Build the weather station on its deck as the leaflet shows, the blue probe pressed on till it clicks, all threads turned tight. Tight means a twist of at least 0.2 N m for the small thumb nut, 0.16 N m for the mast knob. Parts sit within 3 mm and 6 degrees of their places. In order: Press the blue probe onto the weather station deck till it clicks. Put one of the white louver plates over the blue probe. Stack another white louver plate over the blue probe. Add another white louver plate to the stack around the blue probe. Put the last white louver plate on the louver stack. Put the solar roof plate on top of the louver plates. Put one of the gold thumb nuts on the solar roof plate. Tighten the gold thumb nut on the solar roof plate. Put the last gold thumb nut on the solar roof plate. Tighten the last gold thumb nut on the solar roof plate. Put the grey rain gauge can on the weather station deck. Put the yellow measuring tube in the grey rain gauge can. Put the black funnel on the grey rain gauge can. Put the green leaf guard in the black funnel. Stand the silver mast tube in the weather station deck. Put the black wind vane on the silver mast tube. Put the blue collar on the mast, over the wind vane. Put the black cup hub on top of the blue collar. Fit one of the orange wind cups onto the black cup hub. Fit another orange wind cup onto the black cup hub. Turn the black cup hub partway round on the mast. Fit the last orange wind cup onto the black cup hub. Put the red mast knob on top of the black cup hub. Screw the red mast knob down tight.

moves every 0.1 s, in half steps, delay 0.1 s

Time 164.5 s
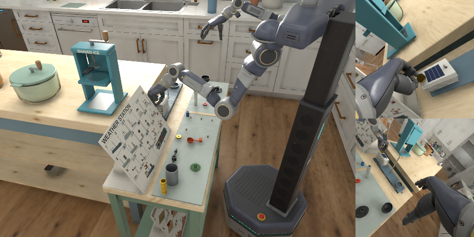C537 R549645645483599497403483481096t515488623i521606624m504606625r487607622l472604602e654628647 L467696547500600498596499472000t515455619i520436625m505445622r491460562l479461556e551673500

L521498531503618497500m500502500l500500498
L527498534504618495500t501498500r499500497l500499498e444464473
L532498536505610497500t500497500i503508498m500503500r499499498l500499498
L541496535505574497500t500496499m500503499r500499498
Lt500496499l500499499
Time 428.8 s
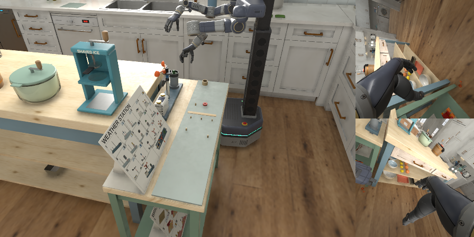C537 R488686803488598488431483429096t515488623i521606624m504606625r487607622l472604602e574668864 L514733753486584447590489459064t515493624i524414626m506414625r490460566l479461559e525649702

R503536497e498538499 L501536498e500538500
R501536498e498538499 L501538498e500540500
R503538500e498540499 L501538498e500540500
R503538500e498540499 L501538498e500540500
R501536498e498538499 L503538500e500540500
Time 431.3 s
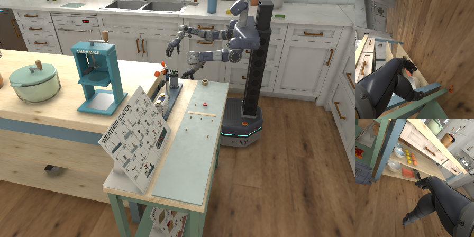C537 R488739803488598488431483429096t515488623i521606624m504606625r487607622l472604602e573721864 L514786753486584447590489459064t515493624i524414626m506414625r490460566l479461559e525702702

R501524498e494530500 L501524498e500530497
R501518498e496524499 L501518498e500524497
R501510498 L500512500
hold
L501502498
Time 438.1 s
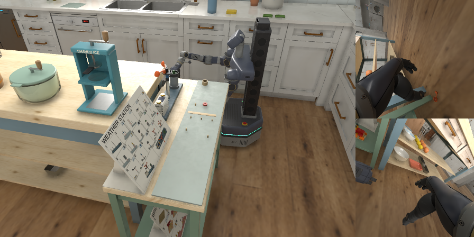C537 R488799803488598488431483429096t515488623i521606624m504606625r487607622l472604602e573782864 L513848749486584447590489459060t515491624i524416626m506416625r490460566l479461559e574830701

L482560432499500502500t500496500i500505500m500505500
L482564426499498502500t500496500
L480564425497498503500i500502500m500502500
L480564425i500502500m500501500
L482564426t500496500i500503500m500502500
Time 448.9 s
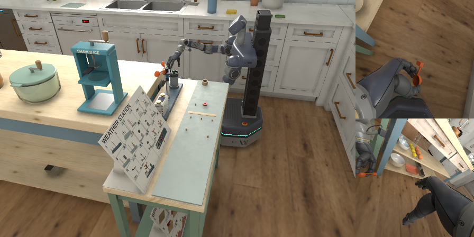C537 R488768803488598488431483429096t515488623i521606624m504606625r487607622l472604602e573754864 L513809749533559573572434521027t514474624i524433625m506431625r490457556l478458551e579804697

R500458500e500458500 L501458498e500458500
R503460500e500460500 L501458498e500458500
R503456500e498460499 L501456498e500458500
R501458498e498460499 L500458500e500458500
R501456498e498456499 L502456501e498458499
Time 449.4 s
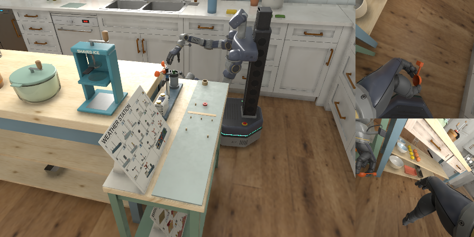C537 R488756803488598488431483429096t515488623i521606624m504606625r487607622l472604602e573742864 L513798749533559573572434521027t515474624i524433626m506431625r490457556l478458551e579792697

R501456498e498458499 L503456500e500458500
R500458500e498460499 L501458498e500458500
R501456498e498458499 L500458500e500458500
R503456500e500458500 L500458500e500458500
R503454500e498458499 L501454498e498458499
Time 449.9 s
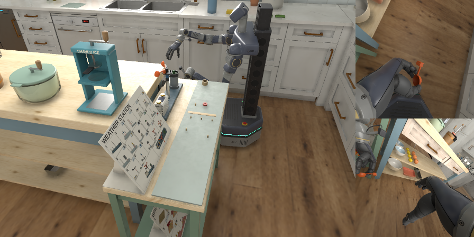C537 R488745803488598488431483429096t515488623i521606624m504606625r487607622l472604602e573730864 L513786749533559573572434521027t515474624i524433626m506431625r490457556l478458551e579781697

R500458500e498460499 L501456498e500458500
R501456498e498456499 L501456498e500458500
R501458498e500458500 L500460500e500458500
R501456498e498458499 L502458501e500458500
R501456498e498458499 L503456500e498458499
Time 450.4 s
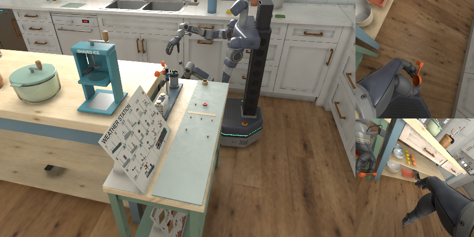C537 R488733803488598488431483429096t515488623i521606624m504606625r487607622l472604602e573719864 L513774749533559573572434521027t515474624i524433626m506431625r490457556l478458551e579769697

R503458500e498460499 L501458498e500460500
R503460500e500460500 L501458498e500460500
R500460500e498460499 L501458498e500458500
R501456498e498458499 L501456498e498458499
R501456498e498458499 L500458500e498458499
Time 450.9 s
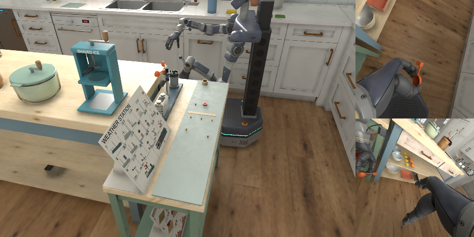C537 R488722803488598488431483429096t515488623i521606624m504606625r487607622l472604602e573707864 L513763749533559573572434521027t515474624i524433626m506431625r490457556l478458551e579758697

R503456500e498458499 L500458500e500458500
R503456500e498458499 L501456498e500458500
R501458498e498460499 L503458500e500458500
R501456498e498458499 L503458500e500458500
R501458498e498458499 L501458498e500458500
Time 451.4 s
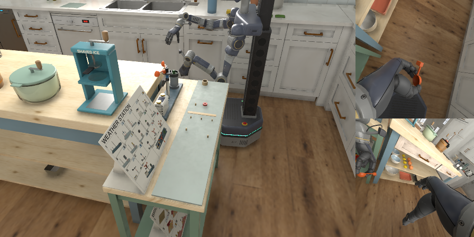C537 R488710803488598488431483429096t515488623i521606624m504606625r487607622l472604602e573696864 L513751749533559573572434521027t515474624i524433626m506431625r490457556l478458551e579746697

R503458500e498458499 L501458498e500458500
R503462500e500462500 L500462500e503458500
R501468498e501464498 L502468501e506460500
R501476498e500472500 L503476500e503470500
R503482500e498482499 L501482498e500482500
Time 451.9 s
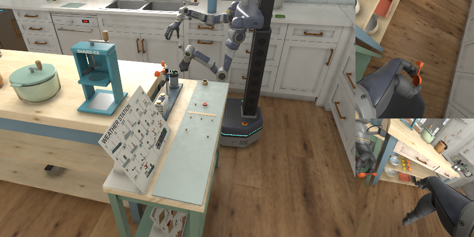C537 R488701803488598488432483429096t515488623i521606624m504606625r487607622l472604602e573685864 L513741750533559573572434521027t515474624i524433626m506431625r490457556l478458551e580734697

R503488500e498490499 L501488498e497490500
R500492500
hold
hold
hold
R504494498 L500494500
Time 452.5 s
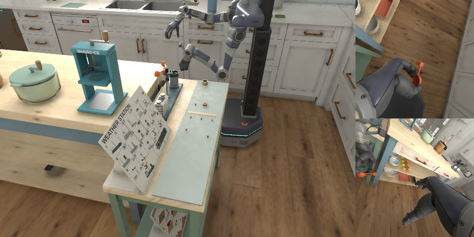C537 R488699803488598488431483429096t515488623i521606624m504606625r487607622l472604602e573682864 L513740749533559573572434521027t515474624i524433626m506431625r490457556l478458551e580732697

R503488500e498490499 L500488500e498488499
R501478498e498480499 L501478498e500478500
R501468498e498468499 L501468498e500468500
R503460497e498462499 L503460500e498462499
R503450500e496456499 L503452500e496458499
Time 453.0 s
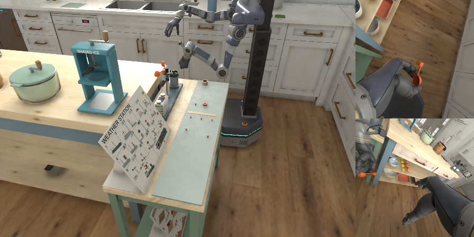C537 R488693803488598488431483429096t515488623i521606624m504606625r487607622l472604602e573678864 L513734749533559573572434521027t515474624i524433626m506431625r490457556l478458551e580728697

R503446500e496454499 L501446498e493458499
R501452498e496456499 L501452498e494458500
R501458498e498458499 L501458498e498458499
R501460498e498460499 L501460498e500458500
R501458498e498458499 L501458498e498458499
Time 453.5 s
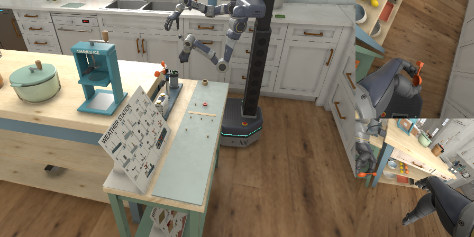C537 R488681803488598488431483429096t515488623i521606624m504606625r487607622l472604602e573666864 L513722749533559573572434521027t515474624i524433626m506431625r490457556l478458551e579716697

R501456498e498458499 L503456500e498458499
R503454500e498458499 L503454500e497458500
R503458500e498460499 L501458498e499458502
R503458500e498458499 L501458498e498458499
R501456498e498458499 L501458498e498458499
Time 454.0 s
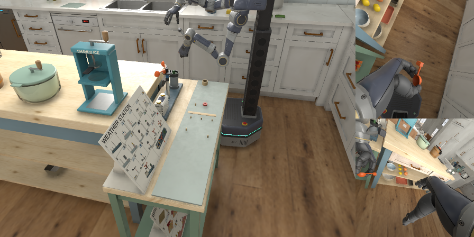C537 R488669803488598488431483429096t515488623i521606624m504606625r487607622l472604602e573654864 L513710749533559573572434521027t515474624i524433626m506431625r490457556l478458551e579705697

R501456498e497458497 L501456498e497458500
R503456497e498458499 L503456500e497458500
R504458498e498460499 L502458501e498458499
R503460500e498460499 L501460498e500458500
R501458498e498458499 L501458498e500458500
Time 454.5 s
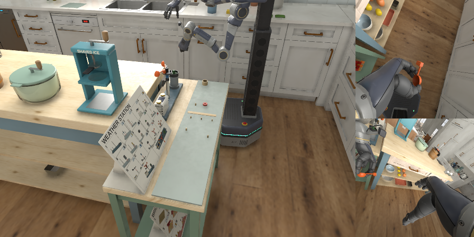C537 R488657803488599488431483429096t515488623i521606624m504606625r487607622l472604602e573643864 L513698750533559573572434521027t515474624i524433626m506431625r490457556l478458551e579693697

R501456498e498456499 L503456500e498458499
R501458498e498458499 L503458500e498458499
R503460500e498460499 L501460498e500458500
R503464500e501464498 L501466498e504460501
R503474500e501470498 L501474498e504466501
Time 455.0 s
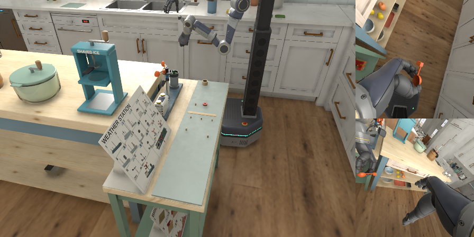C537 R488646803488598488431483429096t515488623i521606624m504606625r487607622l472604602e573632864 L513687749533559573572434521027t515474624i524433626m506431625r490457556l478458551e579682697

R501486498 L503486500e503480500
R501494498
hold
hold
L501496498
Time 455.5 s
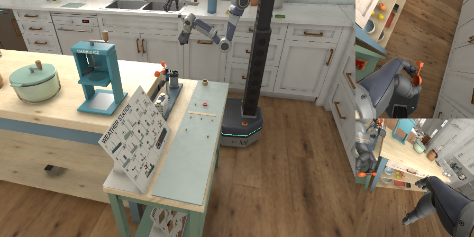C537 R488644803488598488431483429096t515488623i521606624m504606625r487607622l472604602e573627864 L513685749533559573572434521027t515474624i524433626m506431625r490457556l478458551e580677697

R504496498
B499501499
B495504496
B489508491
B483513486
B477518481
